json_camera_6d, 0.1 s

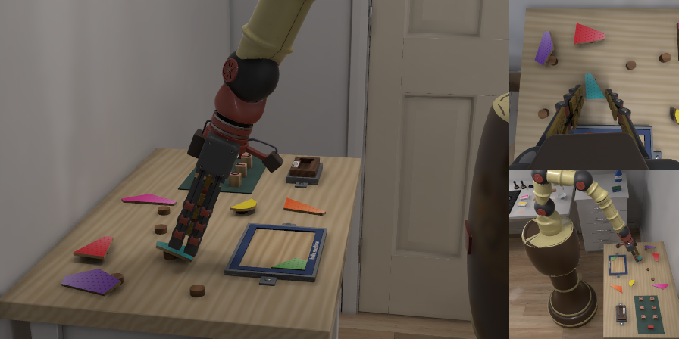R -103 100 1232, -35 87 35, 13 -33 94, 49. Base. Camera 533, -1 -95 -32
{"arm": {"position": [-0.103, 0.100, 1.232], "rotation": [-0.926, -0.377, -0.001, 0.131, -0.325, 0.936], "gripper": 0.049}, "base": [0.000, 0.000, 0.000]}

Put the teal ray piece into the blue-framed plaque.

{"arm": {"position": [-0.104, 0.101, 1.233], "rotation": [-0.926, -0.377, -0.001, 0.131, -0.326, 0.936], "gripper": 0.049}, "base": [0.000, 0.000, 0.000]}
